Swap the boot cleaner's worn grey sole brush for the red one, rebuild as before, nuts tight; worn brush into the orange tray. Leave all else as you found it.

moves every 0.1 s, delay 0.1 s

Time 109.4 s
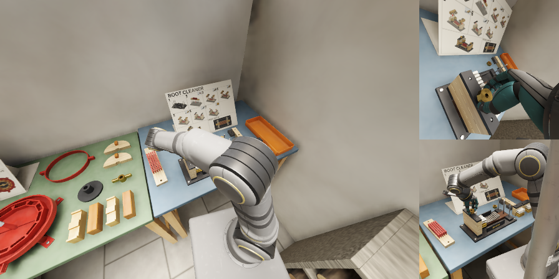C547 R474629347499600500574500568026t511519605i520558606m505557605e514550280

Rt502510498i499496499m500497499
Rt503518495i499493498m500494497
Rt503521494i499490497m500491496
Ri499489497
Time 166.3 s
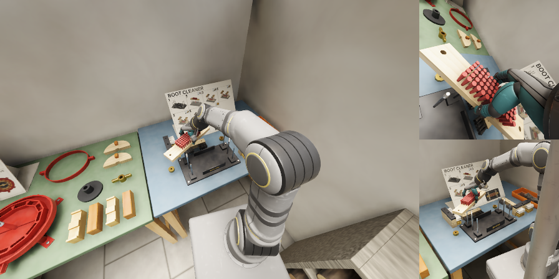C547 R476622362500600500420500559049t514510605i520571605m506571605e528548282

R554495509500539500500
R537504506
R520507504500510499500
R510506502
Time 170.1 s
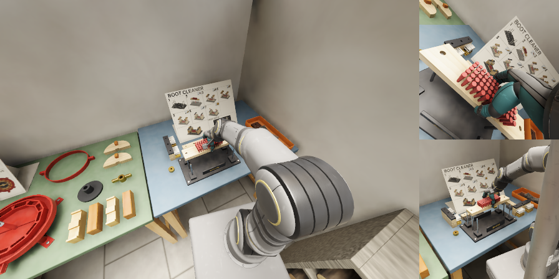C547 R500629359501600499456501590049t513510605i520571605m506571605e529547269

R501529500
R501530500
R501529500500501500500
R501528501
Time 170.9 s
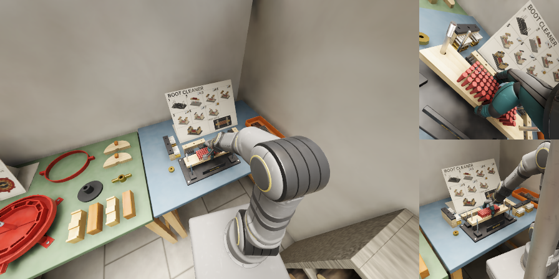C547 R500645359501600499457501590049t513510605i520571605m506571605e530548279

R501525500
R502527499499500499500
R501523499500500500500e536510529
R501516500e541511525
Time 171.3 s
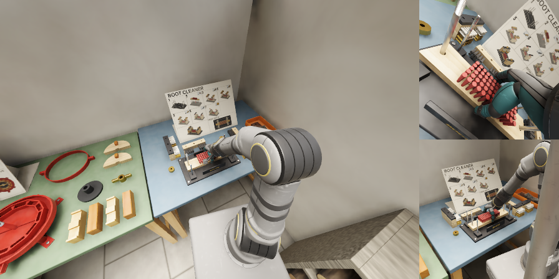C547 R500654359501600498457502590049t513510605i520571605m506571605e531549286

R500509501e540511519
hold
hold
R500501501
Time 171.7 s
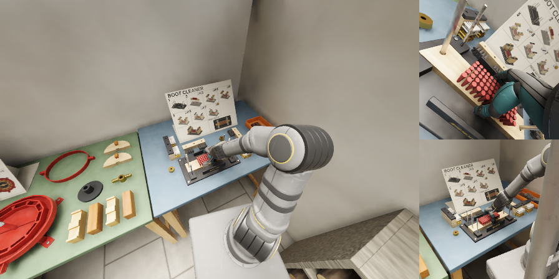C547 R500657359501600499457501590049t513510605i520571605m506571605e542552293

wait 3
Rt501517498i499491500m499491499
Rt500502500i500499500m500499500
Rt500499500i500501500m500501500
Rt500499500i500502500m500502500
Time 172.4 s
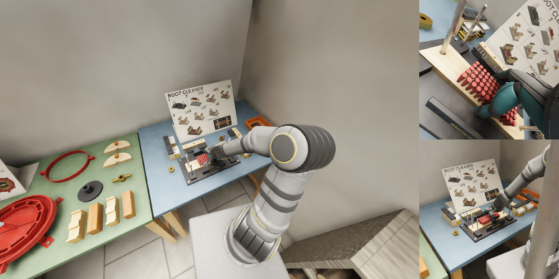C547 R500657359500600499457501590050t513509605i520572605m505572605e543553293

R500501500t500499500i500502500m500502500
Rt500498500i500502500m500502500
Rt500491499i500507500m500507500
Rt500492500
Rt500495500i500503500m500503500
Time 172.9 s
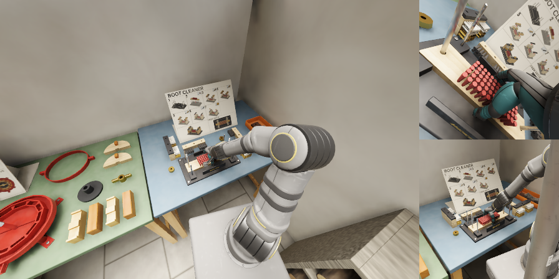C547 R500658359501600499457501590056t513506605i520575605m505575605e544553293

Ri500499500m500499500
Rm500499500
Rt500501500
R501499500
R501493500
R501488501e466489481
R500482501e455487473
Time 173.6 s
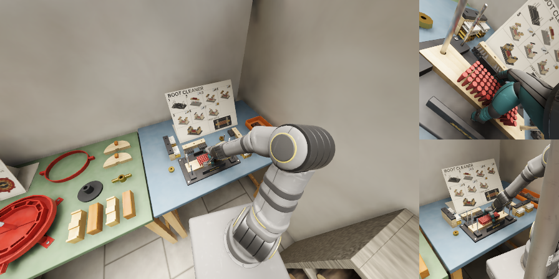C547 R500657359501600499457501590066t513500604i520579605m505579605e543552293

R498470502e458487465
R498457502501500501500e473489459
R497450503
R496448506t500501500i499499500m500499500
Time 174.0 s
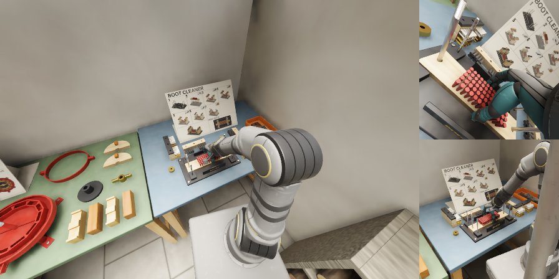C547 R499650359501600499456501590066t513500604i520579605m505579605e530548284

R489459518498501503500t500507500i500493500m500494500
R479475533496501506500t500511500i500489500m500489500
R469494547495500509500t500506500i500498500m500497499
R462509555495500511500t500499500i499500500m500499500
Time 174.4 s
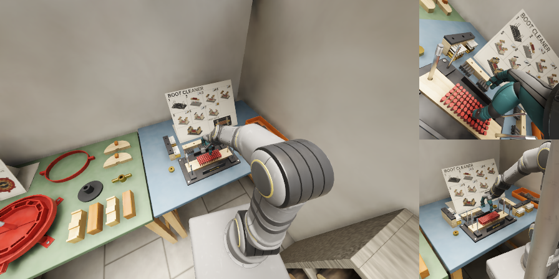C547 R496637363498600498457501590054t513506605i520572605m505573606e529547279

R460519556495500512500t500503500i500497500m500497500
R461523554496500511500t500510500i500494500m500494500
R468524544497500509500t499500500i501500500m500499500
R477522532498500507500t500501500i500499500m500499500
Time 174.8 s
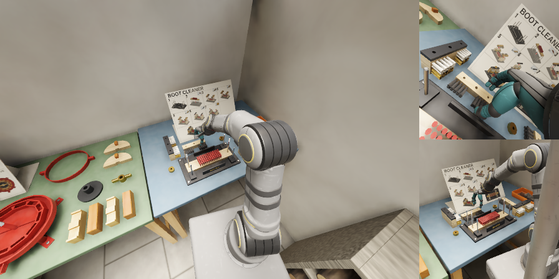C547 R484640379487599492456501590045t513511605i520569605m505569605e527553297

R487517519t500498500
hold
hold
hold
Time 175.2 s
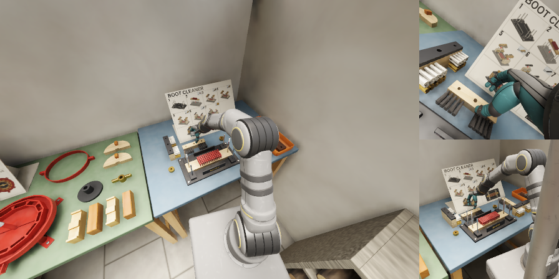C547 R479646387482598490456501590045t513511605i520568606m505568605e526560307

hold
R500509501
R499517501
R500526501
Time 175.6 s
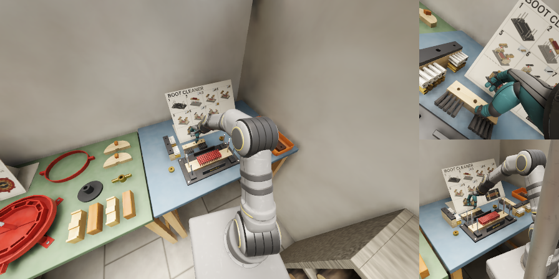C547 R478646387481598490456500590044t513511605i520568606m505568605e526560308

R500530501t500502500i500497500m500497500
R501529500t500505500i500495500m500495500
R500523500i500495500m500495500
R500515500t500505500i500494500m500495500
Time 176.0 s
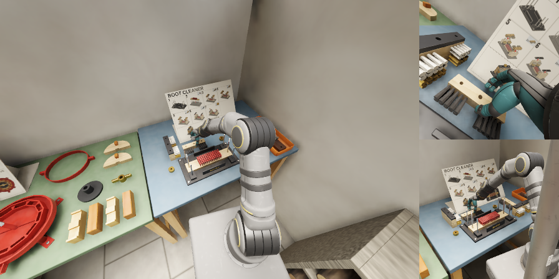C547 R478654388481598490456501590042t513512605i520566606m505566605e527564312

Rt500505500i500494500m500495500
Rt500505500i500494500m500495500
Rt500505500i500494500m500495500
Rt500500499i500499500m500495500
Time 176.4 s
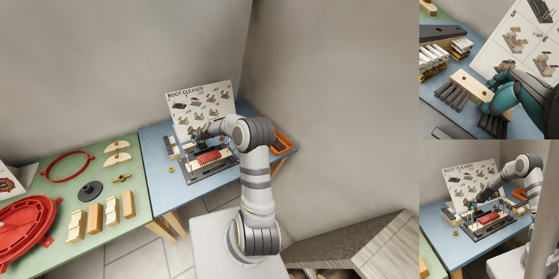C547 R478659388481598490456500590029t513517605i520559606m505560605e528565314

Rt500506499i499496499m500498499
Rt501517495i499492497m500494497
Rt502527491i498487496m499490495
Rt503528491i498487496m499489496
Rt503527491i498486496m499488496
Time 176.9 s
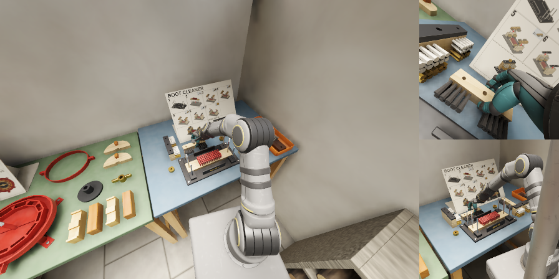C547 R478659388481598490456500590024t512520604i520557605m505557605e528565314

R500497500
R500489500
R500478500m500488495
R501468500
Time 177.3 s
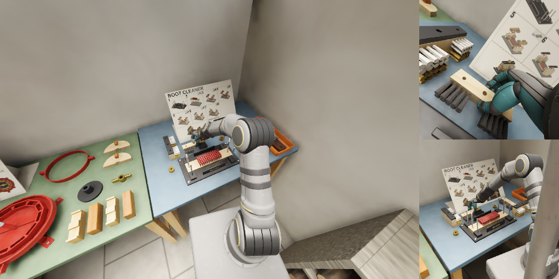C547 R478658388481598490456500590024t512520604i519557605m505557605e528565314

R501460500
R501457500
R500455500
R500454500
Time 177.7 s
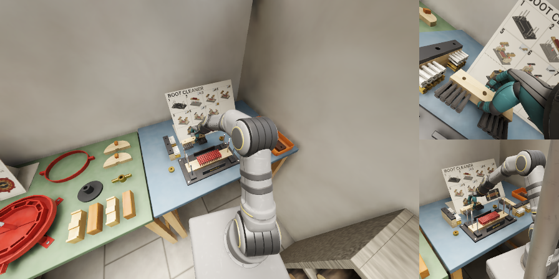C547 R478646388481598491456500590024t512520604i519557605m505557605e526561308

R500454500
R499455497
R498456493500498500500
R495460486500489500500
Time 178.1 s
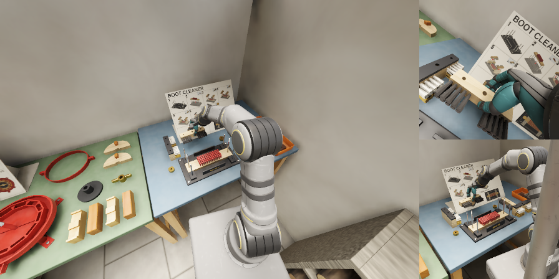C547 R478632387481598491456500590024t512520604i519557605m505557605e525556302

R493466478500478500500
R489475468500464500500
R485484459500454500500
R482491452500447501500
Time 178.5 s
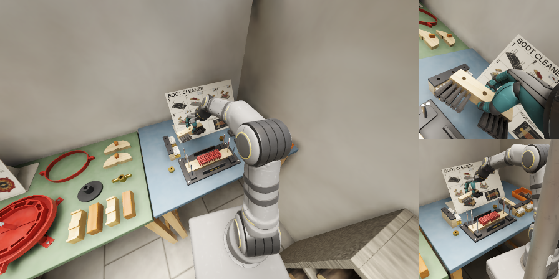C547 R475623380485598487437501577024t512520604i520557605m505557605e527554298

R481495448500444501500
R480498446499442501500
R480498444499442501500
R479499444499442501500
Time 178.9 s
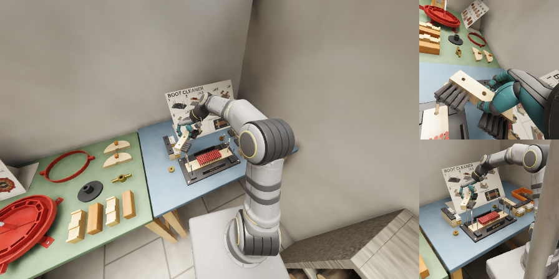C547 R471621366493598481407501537024t512520604i519557605m505557605e529554299

R480499445499444501500
R483500451499450501500
R487500460499459501500e487506507
R491500474499473500500e490504504
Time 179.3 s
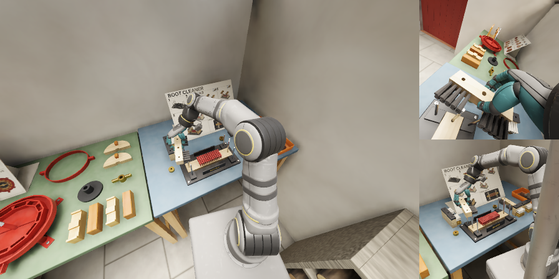C547 R464621348506598480404500474024t512520604i519557605m505557605e527556303

hold
hold
R500500498
hold
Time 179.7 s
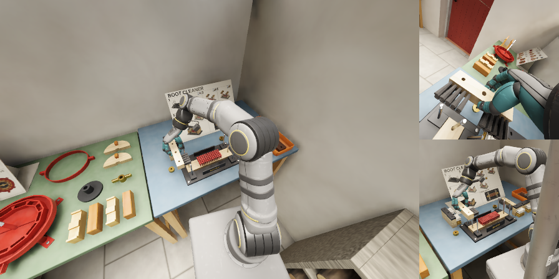C547 R463621343509598481410500457024t512520604i519557605m505557605e525557304

hold
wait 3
R509499504499500500500
R517499508498500499500
R524499512497500498500
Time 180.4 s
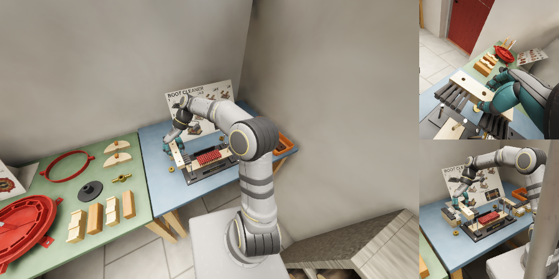C547 R463621343510598481410500457024t512520604i519557605m505557605e525558304

R526500513497500498500
R523501512497500498500
R517503509
R510505505
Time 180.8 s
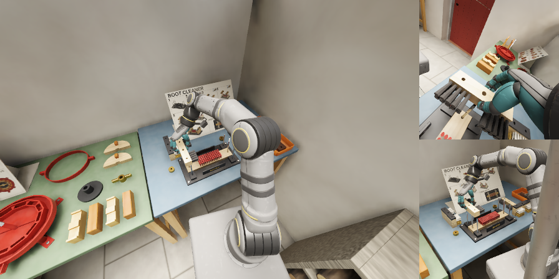C547 R471621347512597477410501457024t512520604i519557605m505557605e526558306

R505507503
R503509501
R502512500
R501513500
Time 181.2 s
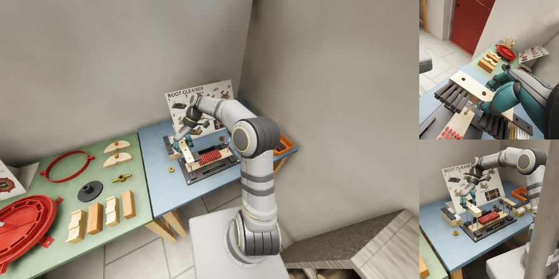C547 R473623348512597477410501457024t512520604i519557605m505557605e527559307

R501514500
R500514501
R500513500
R500509500
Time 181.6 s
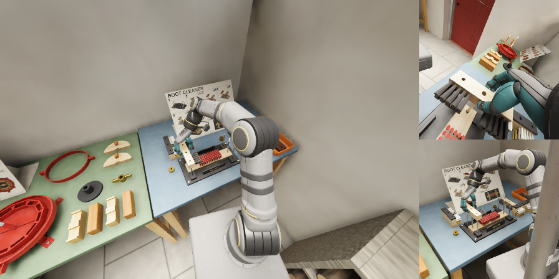C547 R473628348512596477410501457024t512520604i519557605m505557605e527560308

hold
R501502500
hold
hold
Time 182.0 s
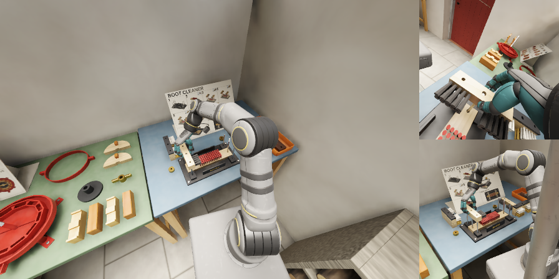C547 R473630348512597477410501457024t512520604i519557605m505557605e527561309

hold
R500507500
R500516500
R501527500
R501533501
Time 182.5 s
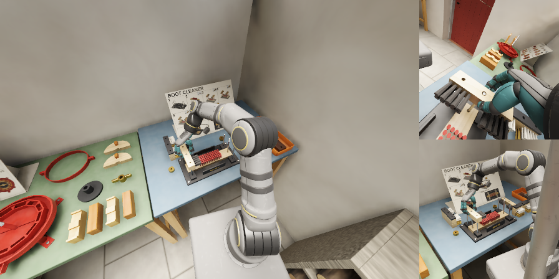C547 R473632348512596477410501457024t512520604i519557605m505557605e527561309

R501536500
R501537500
R500534500
R500530500
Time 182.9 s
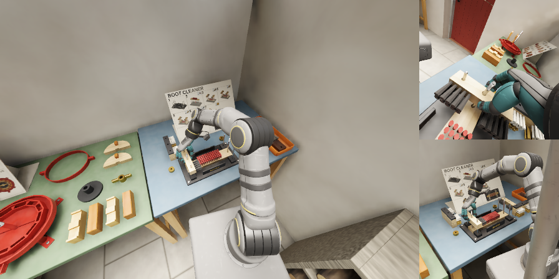C547 R473642348512596476410501457024t512520604i519557605m505557605e526564313

R500523500
R501516500
R501510500
hold
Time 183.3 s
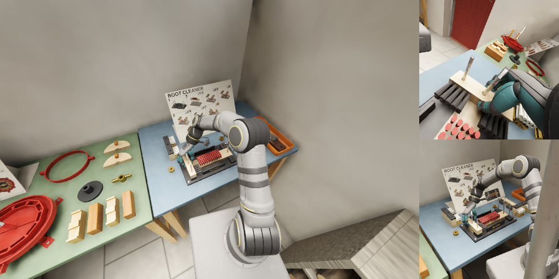C547 R473650348512596476410501457024t512520604i519557605m505557605e526567316

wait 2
Rt501521494i499489497m500492497
Rt500507498i500496499m500497499
Rt500499500i500501500m500501500
Rt500499500i500501500m500501500
Rt500499500i500502500m500502500
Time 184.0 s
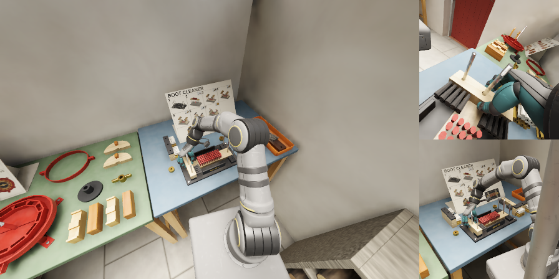C547 R473652348512597477410501457027t512518604i520557605m505558605e526567316

Rt500498500i500502500m500502500
Rt500495500i499506500m500505500
Rt500492500i500509500m500508500
Rt500495500i500507500
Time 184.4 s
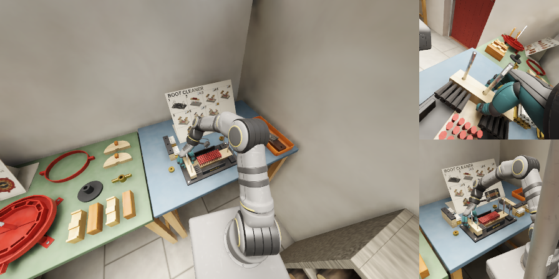C547 R473652348512597477410501457035t512514605i519562606m505562605e526567316

hold
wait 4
R500498501
R500488501
R500477500
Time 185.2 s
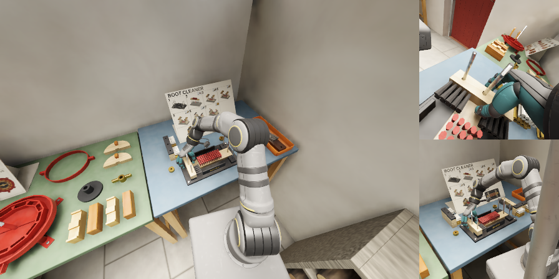C547 R473652348512597477410501457044t512511604i520568606m505567605e526567316

R500463500
R501454500
R501448500
R499447502
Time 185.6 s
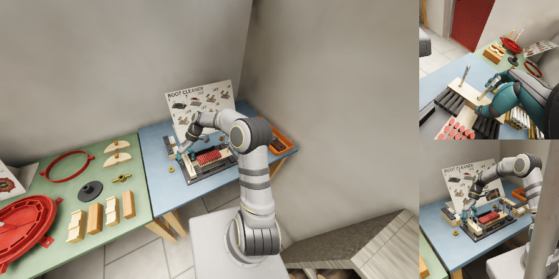C547 R473645348512597477410501457044t512511604i520568606m505567605e527564313

R490455510502500501500
R479468521504500502500
R466487533507500504500
R457505542509500505500
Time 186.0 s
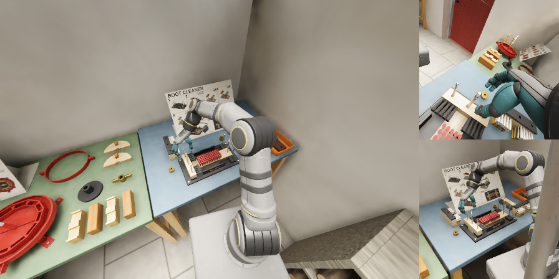C547 R470629350511597479410501457044t512511604i520568606m505567605e526562310

R451517548511500506500
R448522550512500506500
R450524548512500506500
R454524544512500506500
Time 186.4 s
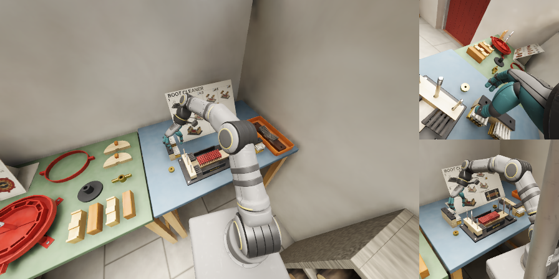C547 R458630362507599487410501457044t512511604i520568606m505567605e518573319

R465523534509500505500
R476521523507500503500
R487515513504500502500
hold
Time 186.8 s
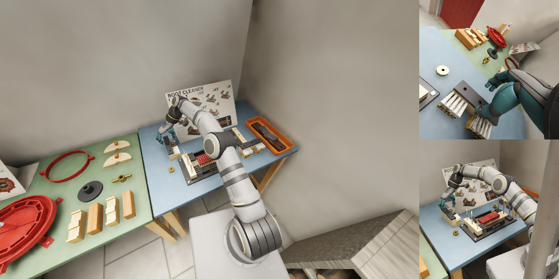C547 R444638376501600498410500457044t512511604i520568606m505567605e508589325

hold
hold
hold
hold
R500508501
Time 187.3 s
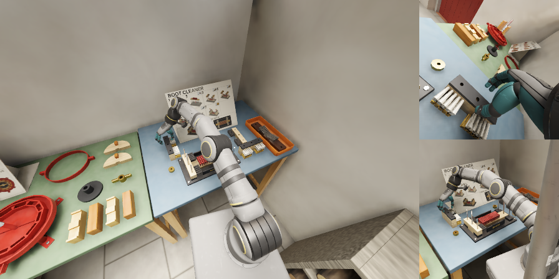C547 R442640377500600500410500457044t512511604i520568606m505567605e506593325

R500516501500501500500
R500527501
R501534500
R501536500
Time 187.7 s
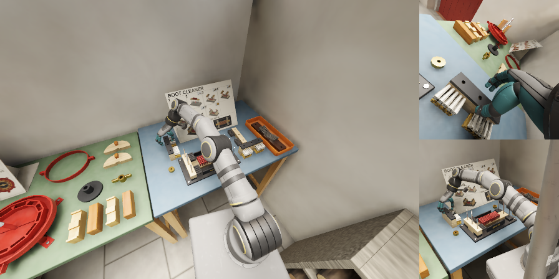C547 R442644378500600500410500457044t512511604i520568606m505567605e506594326

R501535500t500504500i500497500m500498500
R501529500t500506500i500495500m500495500
R501522500i500495500
R501514500t500505500i500494500m500495500
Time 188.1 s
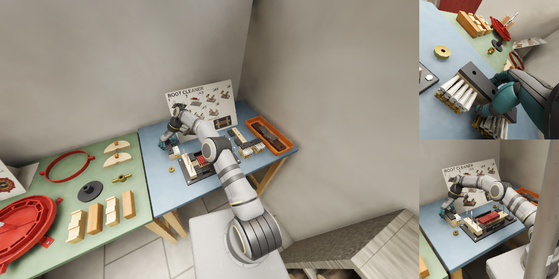C547 R442655377500600500410500457039t512514605i520565606m505565605e507597327

Rt500504500i500494500m500496500
Rt500504500i500494500m500496500
Rt500504500i500499500m500496500
Rt500502500m500498500
